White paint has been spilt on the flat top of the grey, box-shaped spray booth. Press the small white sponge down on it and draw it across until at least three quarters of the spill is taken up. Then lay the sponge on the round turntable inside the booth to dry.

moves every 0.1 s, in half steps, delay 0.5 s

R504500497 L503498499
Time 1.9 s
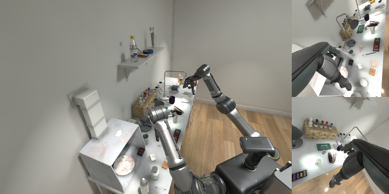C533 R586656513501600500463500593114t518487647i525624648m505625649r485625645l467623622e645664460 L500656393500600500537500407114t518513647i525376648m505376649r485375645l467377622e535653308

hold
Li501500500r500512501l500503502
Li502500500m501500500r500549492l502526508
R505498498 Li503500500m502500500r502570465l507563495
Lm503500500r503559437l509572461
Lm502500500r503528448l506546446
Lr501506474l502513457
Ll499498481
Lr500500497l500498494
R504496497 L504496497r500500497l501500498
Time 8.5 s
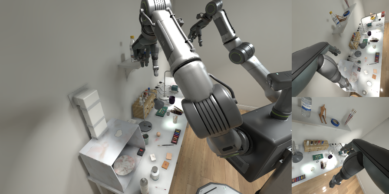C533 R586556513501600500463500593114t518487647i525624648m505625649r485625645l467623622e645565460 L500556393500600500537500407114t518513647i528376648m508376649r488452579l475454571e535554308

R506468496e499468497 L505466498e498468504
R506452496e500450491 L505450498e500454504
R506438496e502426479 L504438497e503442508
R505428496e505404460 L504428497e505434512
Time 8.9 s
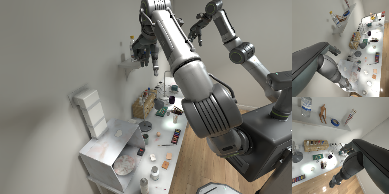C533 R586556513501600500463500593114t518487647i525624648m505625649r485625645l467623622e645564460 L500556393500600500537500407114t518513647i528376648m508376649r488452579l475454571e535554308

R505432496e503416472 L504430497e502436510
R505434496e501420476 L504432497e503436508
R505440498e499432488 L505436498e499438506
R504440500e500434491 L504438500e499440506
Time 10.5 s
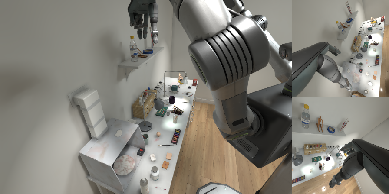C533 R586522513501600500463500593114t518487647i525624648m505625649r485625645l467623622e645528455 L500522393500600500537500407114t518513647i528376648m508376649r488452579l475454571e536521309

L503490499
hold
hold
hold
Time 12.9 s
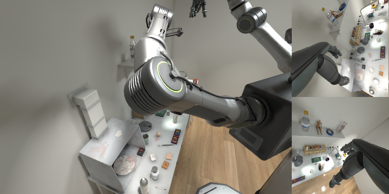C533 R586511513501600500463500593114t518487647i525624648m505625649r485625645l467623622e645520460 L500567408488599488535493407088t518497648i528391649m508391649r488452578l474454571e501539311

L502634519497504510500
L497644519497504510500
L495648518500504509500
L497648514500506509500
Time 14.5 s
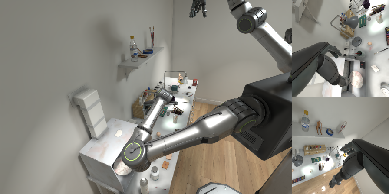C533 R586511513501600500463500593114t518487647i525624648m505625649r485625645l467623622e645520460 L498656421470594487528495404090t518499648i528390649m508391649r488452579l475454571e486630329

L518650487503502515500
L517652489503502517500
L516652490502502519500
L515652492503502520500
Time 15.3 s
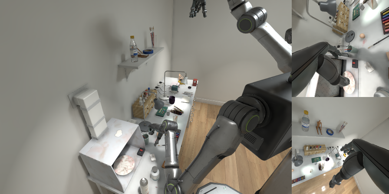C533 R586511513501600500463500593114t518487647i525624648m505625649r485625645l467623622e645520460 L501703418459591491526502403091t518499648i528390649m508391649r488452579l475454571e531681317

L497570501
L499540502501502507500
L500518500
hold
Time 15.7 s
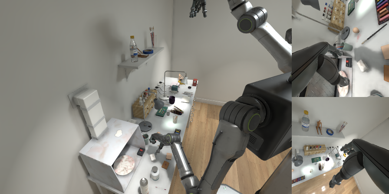C533 R586511513501600500463500593114t518487647i525624648m505625649r485625645l467623622e645520459 L502726417450587492525506403091t518499648i528390649m508391649r488452579l475454571e556692315

hold
hold
hold
hold
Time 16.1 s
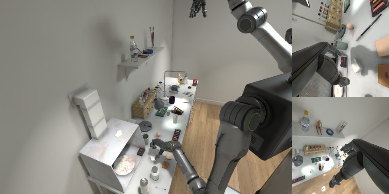C533 R586511513501600500463500593114t518487647i525624648m505625649r485625645l467623622e645520459 L501740417446584494524508403091t518499648i528390649m508391649r488452579l475454571e565694315

hold
L503496499
hold
hold
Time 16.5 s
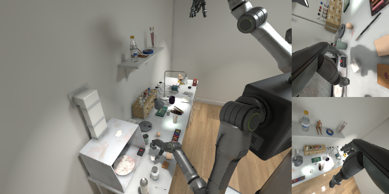C533 R586511513501600500463500593114t518487647i525624648m505625649r485625645l467623622e645520459 L501741417445583494524509403091t518499648i528390649m508391649r488452579l475454571e565695316

L499516502t500496500i500502500m500503500
L494536504t500494500i500504500m500505500
L489562508500498500500t500494500m500505500
L487576509i500504500m500504500
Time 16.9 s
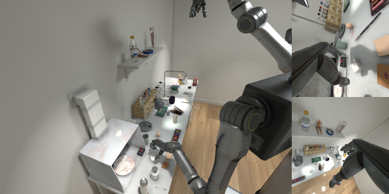C533 R586511513501600500463500593114t518487647i525624648m505625649r485625645l467623622e645520459 L501741417445583494524509403091t518499648i528390649m508391649r488452579l475454571e565695316

L489578508i500499500m500501500
L493568505502498501500t500493500i500502500m500503500r500500499l500500499
L498552504t500499500i500501500m500501500r500499500l500500501
L500538500t500498500i500501500m500501500r500499500l500500501
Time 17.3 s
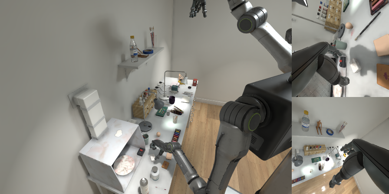C533 R586511513501600500463500593114t518487647i525624648m505625649r485625645l467623622e645520459 L501743418445583494524508403085t518495648i528392649m507393649r488452579l475454571e565695316

Lt499503500i500502500r500500501l500500501
hold
L503502499
hold
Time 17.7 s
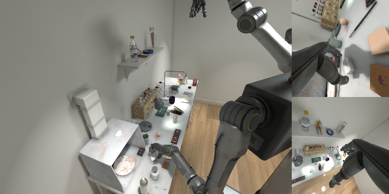C533 R586511513501600500463500593114t518487647i525624648m505625649r485625645l467623622e645520459 L498755419445583493525508403078t518491648i528394649m507397649r488452579l475454571e566696320

hold
hold
Lt500496500i500503500m500504500
Lt500492500i500506500m500507500
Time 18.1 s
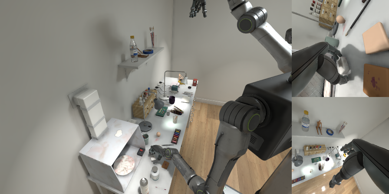C533 R586511513501600500463500593114t518487647i525624648m505625649r485625645l467623622e645520459 L498760419445583493525509404076t518491648i528397649m507398649r488452579l474454571e567697322

Lt500489500i500509500m500510500
Lt500489500i500510500m500510500
Lt500490500i500511500m500511500
Lt500490500i500511500m500505500
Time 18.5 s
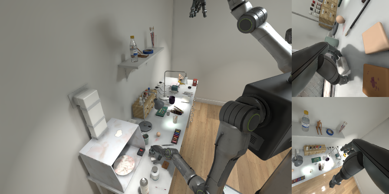C533 R586511513501600500463500593114t518487647i525624648m505625649r485625645l467623622e645520459 L498760419445583493525509404076t518491648i528397649m507398649r488452579l474454571e567697322

Li500506500m500505500
Lt500497500i500506500m500505500
Lt501496500
Lt501496499i500504499m500502499r500500499l500500499
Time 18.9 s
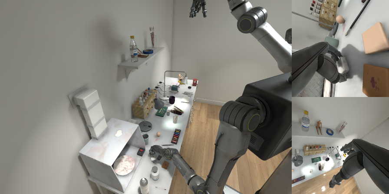C533 R586511513501600500463500593114t518487647i525624648m505625649r485625645l467623622e645520459 L498760419445583493525509404057t518481648i528406649m507408649r488452579l474454571e567697322

Lt501492499i500505499m500503499r500500496l501500497
Li500505499
Lr500500496l501499497
Lr500500497l501500497
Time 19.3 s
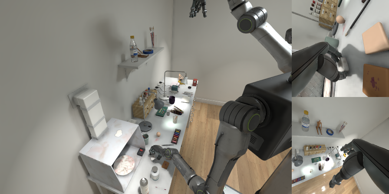C533 R586511513501600500463500593114t518487647i525624648m505625649r485625645l467623622e645520459 L498760419445583493525509404045t517476648i528413650m507414650r488452579l474454571e567697322

Lt501494499i499504499m500502499r500500497l500500497
Lr500499497l500499497
hold
Lm500502500r500499498
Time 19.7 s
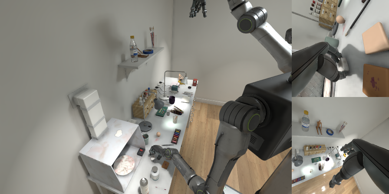C533 R586511513501600500463500593114t518487647i525624648m505625649r485625645l467623622e645520459 L498760419445583493525509404040t518474648i528416649m507416649r488452576l475454569e567697322

Lr499499498
L502492501
L503480499l500500499
L503464499
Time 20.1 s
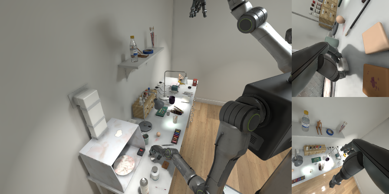C533 R586511513501600500463500593114t518487647i525624648m505625649r485625645l467623622e645520459 L498760419445583493525509404038t518473648i528417649m507417649r489452572l475453565e567697322

L501446498
L499428497500502500500
L499410497
L496390495500504500500
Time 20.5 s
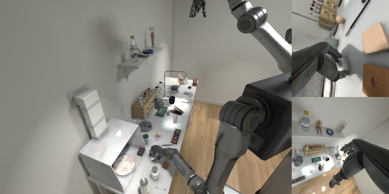C533 R586511513501600500463500593114t518487647i525624648m505625649r485625645l467623622e645520459 L498760419445583493525509404037t518472648i528417649m507418649r488451570l475452564e567697322

L492372494500506500500
L484360492500506500500i500504500
L479354494501506498500
L474352493501506498500
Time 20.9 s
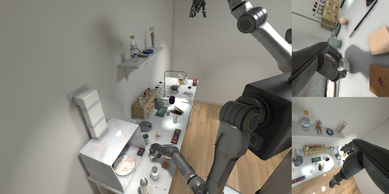C533 R586511513501600500463500593114t518487647i525624648m505625649r485625645l467623622e645520459 L498753419445583494525509404037t518472648i528418649m507418649r488451570l474452563e566696320

L471350496r500500501l501500501
L468350497500506500500t500497500r500500502
L465350498i500502499l501500502
L462352501499504502500t500498500r500500503l501501502
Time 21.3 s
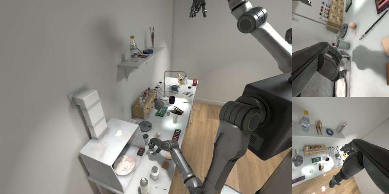C533 R586511513501600500463500593114t518487647i525624648m505625649r485625645l467623622e645520459 L497735419445583495522509403036t518472648i528418649m507418649r488451570l474452563e558693315

L456354502499504502500l500501503
L444362508498504504500r500501503
L428370513l500500502
L413388521498502504500r500500502
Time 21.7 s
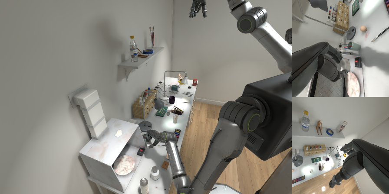C533 R585511513501600500463500593114t518487647i525624648m505625649r485625645l467623622e645520459 L492712418445584498519510402036t518472648i528418650m507418649r488451571l474452564e538683311

L395408529r500500502l501500501
L381436536499502502500l501500501
L368462538500504500500
L365486536t500498499
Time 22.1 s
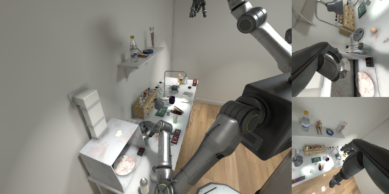C533 R586511513501600500463500593114t518487647i525624648m505625649r485625645l467623622e645520460 L485690419444583499517510402037t517473648i529418649m507418649r488451574l474453567e513664311

L368506534503504499500l500500501
L384524528503504499500
L406540521503506499500t501494500i499503500
L435550514t501492499i499504499m500502499r500500498l501500498
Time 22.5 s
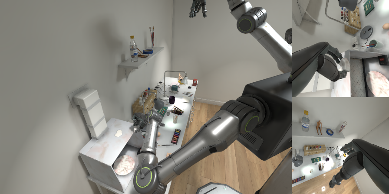C533 R586511513501600500463500593114t518487647i525624648m505625649r485625645l467623622e645520460 L469675423443582498515509402037t517473648i529418649m507418649r488452576l475453569e495641314

L466554505t501492499r500500496l501500497
L488550501t501494499i500504499m500502500
L501538498t501496499i500503500m500501500r500499497l500499497
L503524499i500502500r500499499l500499499
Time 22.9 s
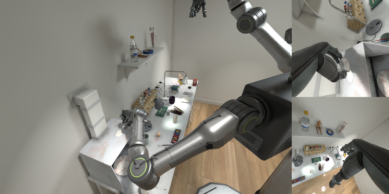C533 R585511513501600500463500593114t518487647i525624648m505625649r485625645l467623622e645520460 L448674429445583499514508401039t517475648i529418649m507418649r488452577l474453570e491636319

Lt500498500
Lm500500501r500500502l500501502
Lt501498500
Li500502500r500501502
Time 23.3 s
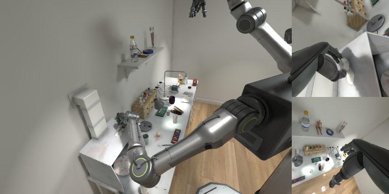C533 R585511513501600500463500593114t518487647i525624648m505625649r485625645l467623622e645520460 L440682431445584501512509401035t518471648i528419649m507419648r488452574l475453567e492642322

R506500496 Lr500500502l501500501
Lm500501499r500500502l501500501
Ll501500501
Ll500500501
